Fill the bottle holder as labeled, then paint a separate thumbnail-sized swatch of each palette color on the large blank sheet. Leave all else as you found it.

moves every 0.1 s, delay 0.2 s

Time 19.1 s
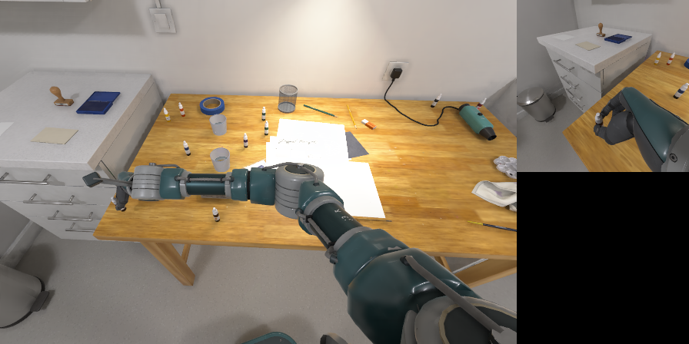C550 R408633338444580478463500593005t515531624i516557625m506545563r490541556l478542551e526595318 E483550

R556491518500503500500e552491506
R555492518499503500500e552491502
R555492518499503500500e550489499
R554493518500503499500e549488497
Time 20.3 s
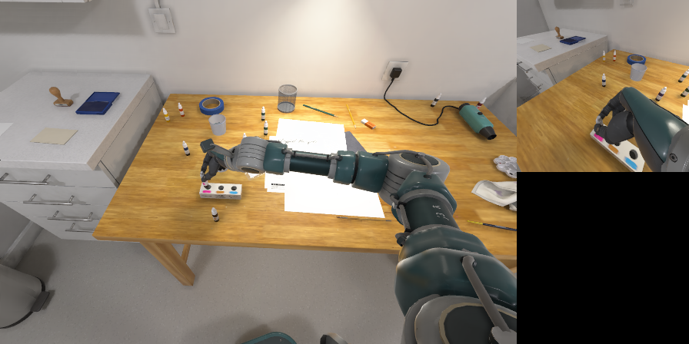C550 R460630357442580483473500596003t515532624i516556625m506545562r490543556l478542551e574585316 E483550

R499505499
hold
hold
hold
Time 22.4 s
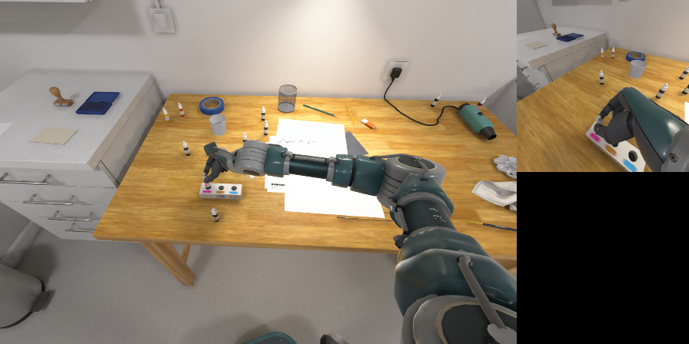C550 R460633359442580484473500596003t515533624i516556625m506545562r490543556l478542551e573587316 E483550

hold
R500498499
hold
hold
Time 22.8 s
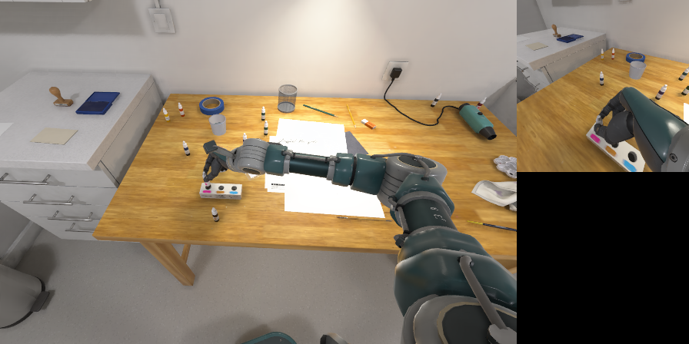C550 R460632359442580484473500596003t515533624i516556625m506545562r490543556l478542551e573586316 E483550

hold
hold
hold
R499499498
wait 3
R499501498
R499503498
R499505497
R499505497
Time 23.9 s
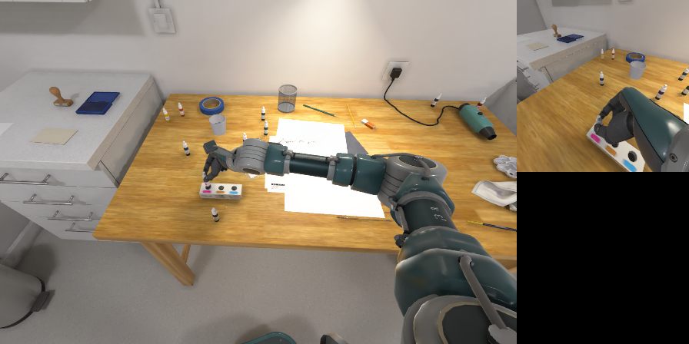C550 R459633359442580484473500596003t515533624i516556625m506545562r490543556l478542551e573587316 E483550

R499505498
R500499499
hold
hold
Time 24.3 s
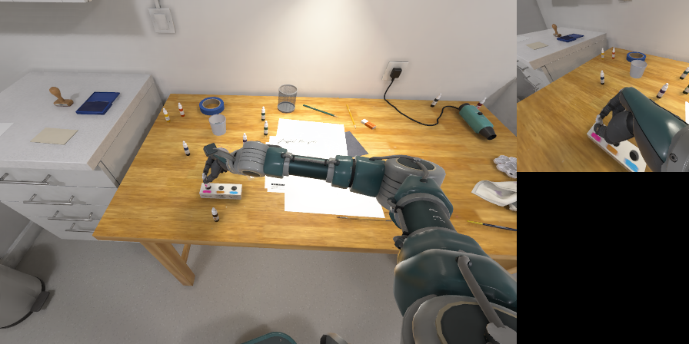C550 R459633358442580484473500596003t516533624i516556625m506545562r490543556l478542551e573587316 E483550

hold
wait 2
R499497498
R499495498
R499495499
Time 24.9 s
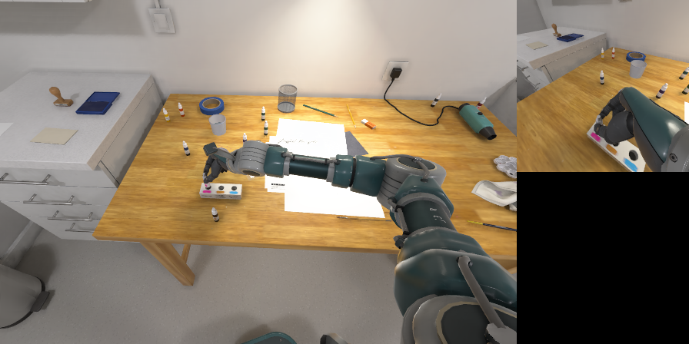C550 R459633358442580484473501596003t515533624i516556625m506545562r490543556l478542551e573587315 E483550

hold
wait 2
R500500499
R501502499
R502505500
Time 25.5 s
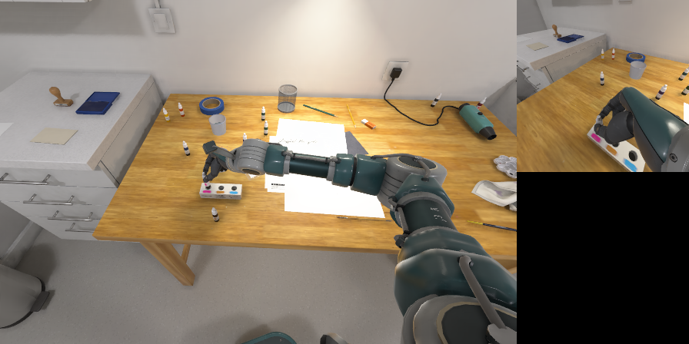C550 R459632358442580484473500596003t515533624i516556625m506545562r490543556l478542551e573587316 E483550

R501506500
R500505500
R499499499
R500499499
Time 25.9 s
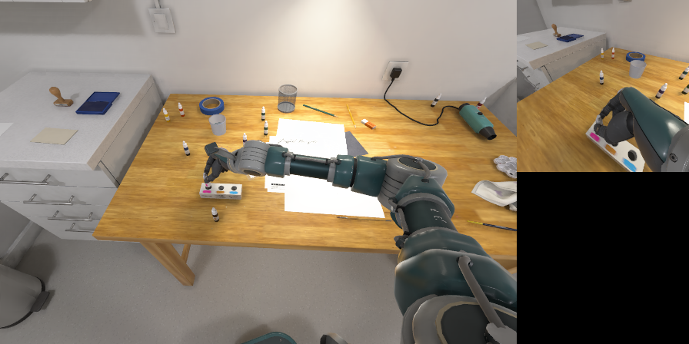C550 R460633359442580484473500596003t516533624i516556625m506545562r490543556l478542551e573587315 E483550

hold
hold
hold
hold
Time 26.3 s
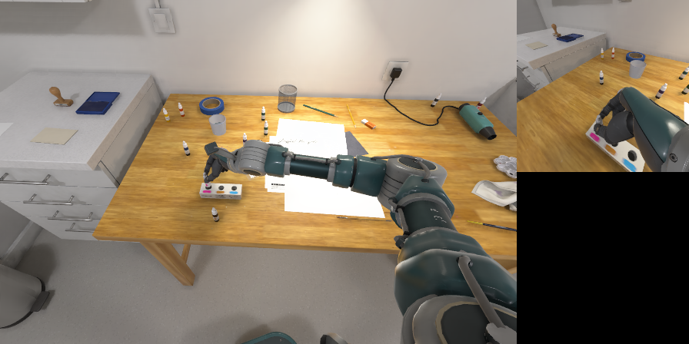C550 R460633359442580484473500596003t516533624i516556625m506545562r490543556l478542551e573587315 E483550

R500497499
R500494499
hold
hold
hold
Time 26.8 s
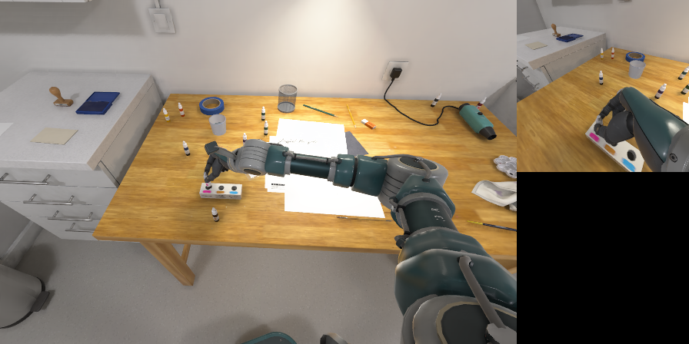C550 R460632359442580484474500596003t515533624i516556625m506545562r490543556l478542551e573587315 E483550

hold
R497501498
R496503497
R496505497
R497505498
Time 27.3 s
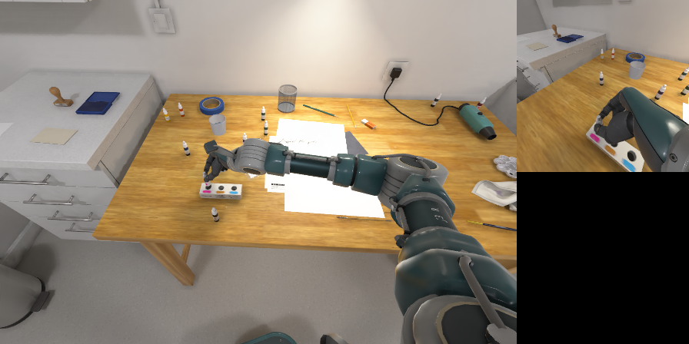C550 R459632358442580484473500596003t515533624i516556625m506545562r490543556l478542551e573587315 E483550

R498504498
R499505498
R499506499
R500506499
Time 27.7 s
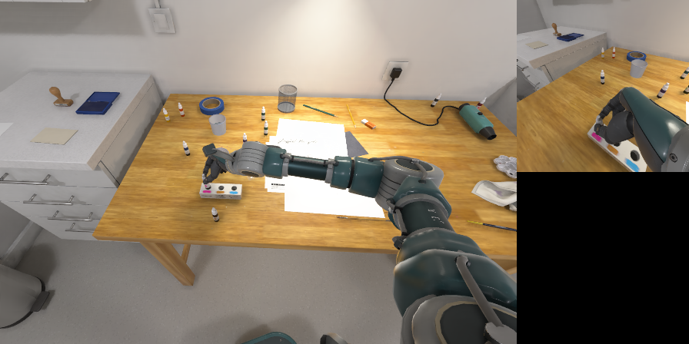C550 R459635358442580484473500596003t515533624i516556625m506545562r490543556l478542551e572588315 E483550

R500506498
R500505498
R499505499
R499506499
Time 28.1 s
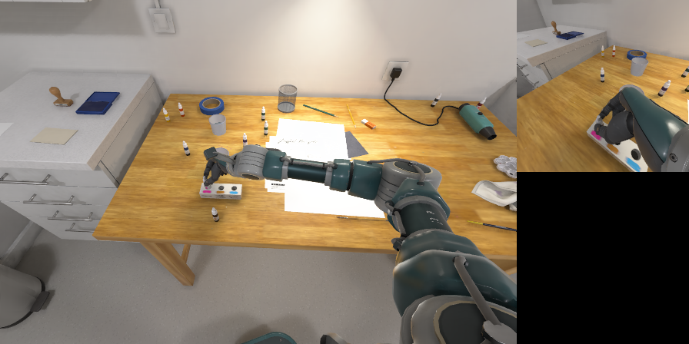C550 R459637358442580484473501596003t515533624i516556625m506545562r490543556l478542551e572590315 E483550

R499506499
R500499499
hold
Rt500512496i502490497
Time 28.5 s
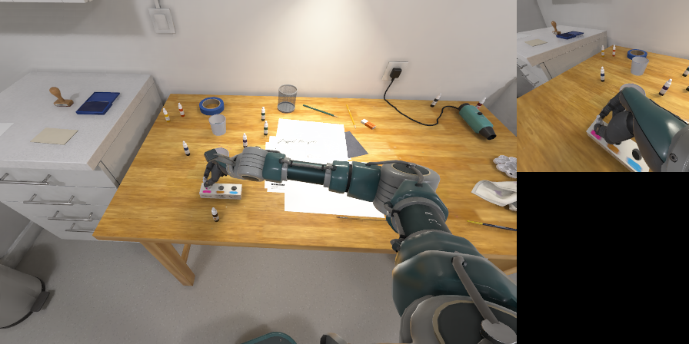C550 R459638359442580484473500596003t516533624i516556625m506545562r490543556l478542551e571590315 E483550

hold
hold
hold
R499495498
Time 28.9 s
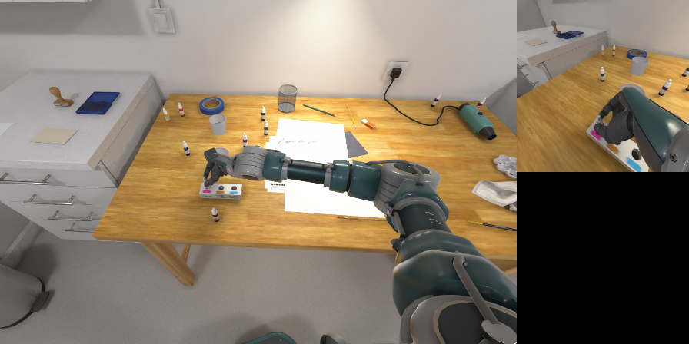C550 R459637358442580484473500596002t514534624i517557626m506545562r490543556l478542551e572590315 E483550

R499490498
R499487499
R499489499t502510497i501488496
hold
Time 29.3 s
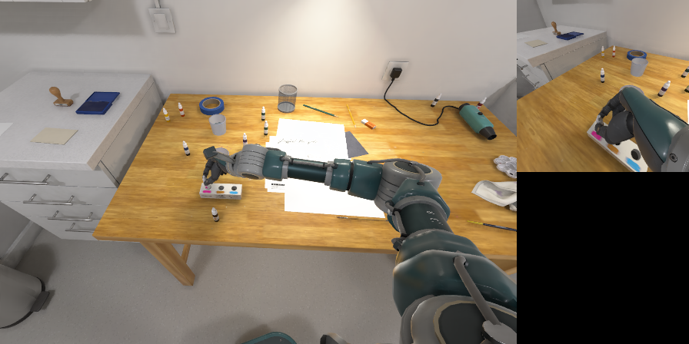C550 R459634358442580484473500596002t514534624i517557626m506545562r490543556l478542551e572589315 E483550

hold
hold
hold
R501501499
R503502499
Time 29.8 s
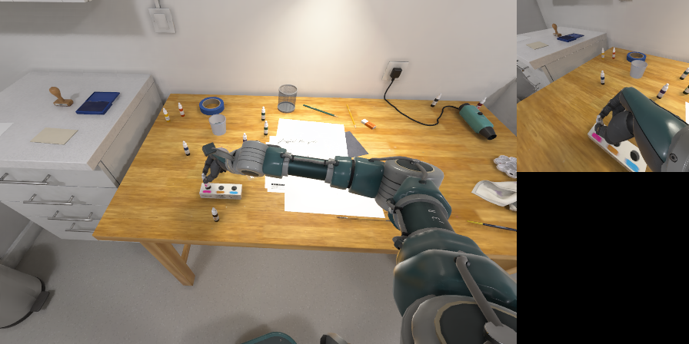C550 R459633358442580484473500596002t514534624i516557626m506545562r490543556l478542551e572588315 E483550

R503504499
R502505498
R499497499
Rt503510497i502489496
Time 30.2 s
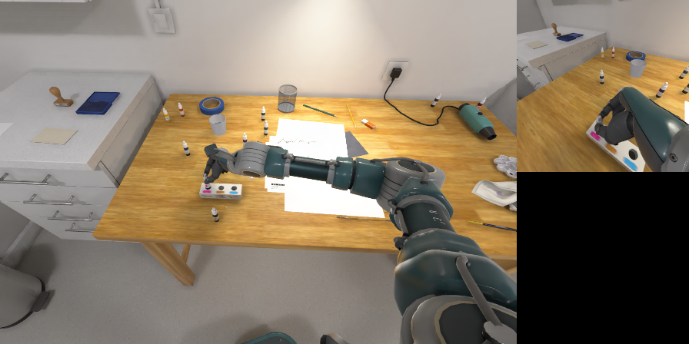C550 R460635358442580484473501596002t514533624i516557626m506545562r490543556l478542551e573589314 E483550

hold
hold
hold
hold
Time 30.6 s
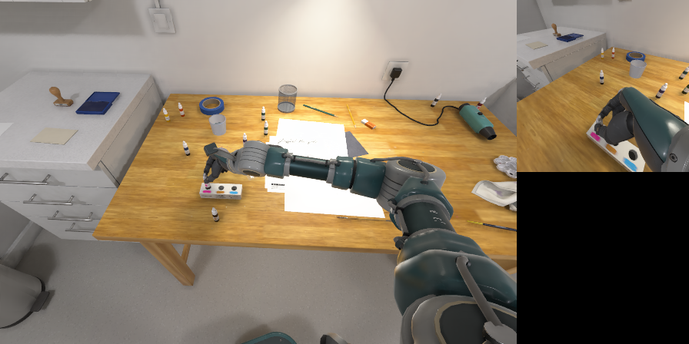C550 R460633358442580484473500596003t515533624i516556626m506545562r490543556l478542551e573588315 E483550

R500497498
R500494498
hold
hold
hold
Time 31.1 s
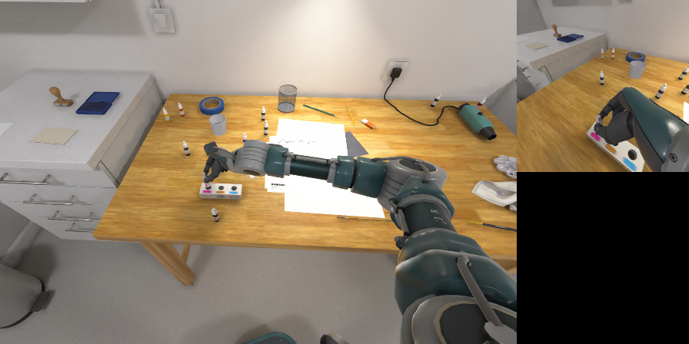C550 R460632358442580484473500596003t515533624i516556626m506545562r490543556l478542551e573588315 E483550

hold
R499502498499500499500
R499504498
R499505498498500499500
R499505499498500499500
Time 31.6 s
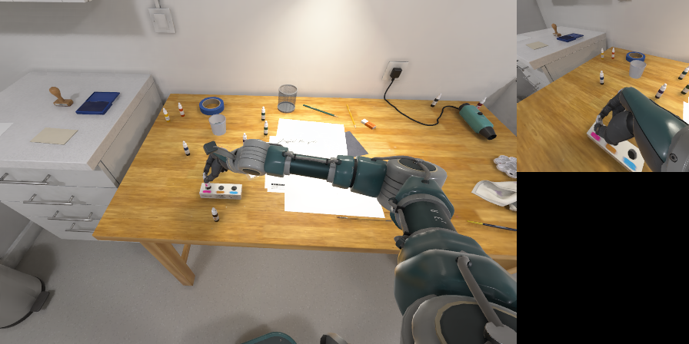C550 R460633358443580483473502596003t516533624i516556626m506545562r490543556l478542551e573588315 E483550

R499506499
R499499498500500500500
hold
hold
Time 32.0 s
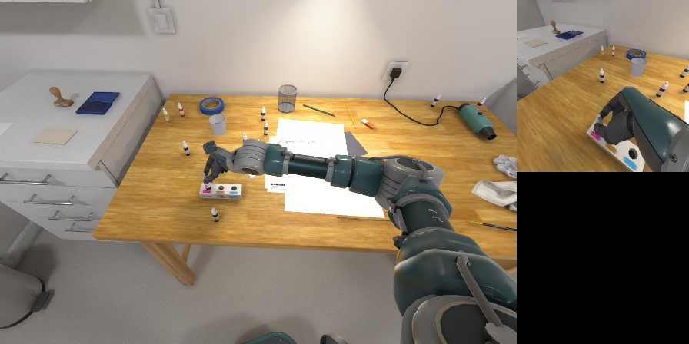C550 R460633358443580482473503596003t516533624i516557626m506545562r490543556l478542551e572588315 E483550

hold
hold
hold
R499497499500500499500
R499494499
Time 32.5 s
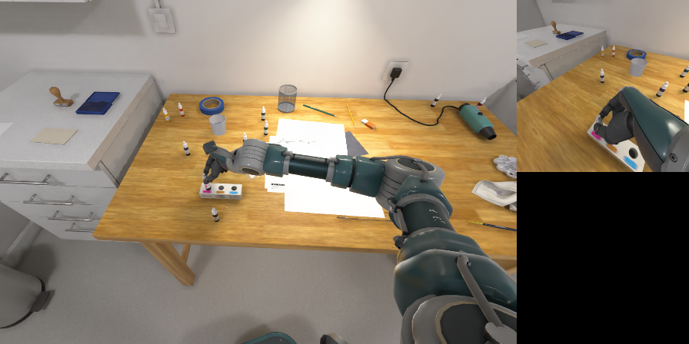C550 R460633358443580482473503596003t516533624i516556626m506545562r490543556l478542551e572588315 E483550

hold
hold
hold
hold
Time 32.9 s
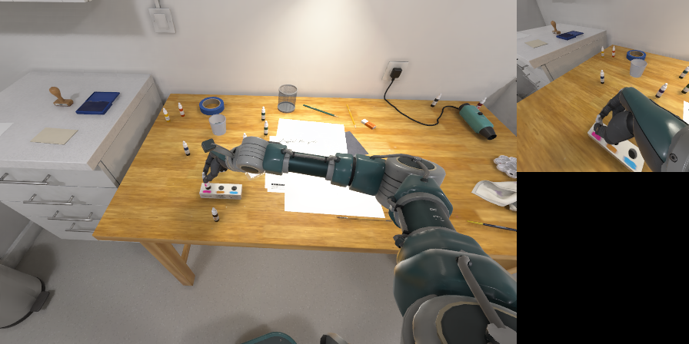C550 R459632358444580482473503596003t516533624i516557626m506545562r490543556l478542551e572587316 E483550

R498500499502500501500
R497500500503500502500
R497501499
R499502499
R500503498
R500503499
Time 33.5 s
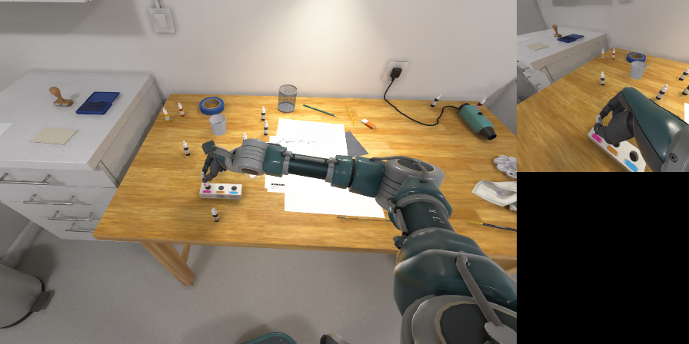C550 R459632358442580484473500596003t516533624i516557626m506545562r490543556l478542551e572588315 E483550

R499504499t500511497
R499505499
R499500499
hold
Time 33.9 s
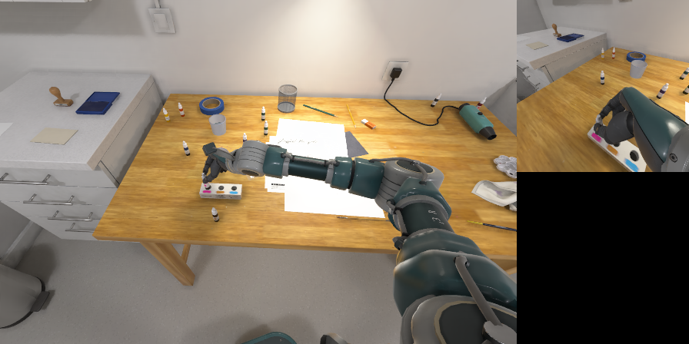C550 R459633358442580484473500596003t516533624i516556626m506545562r490543556l478542551e572589315 E483550

hold
hold
R500500498
hold
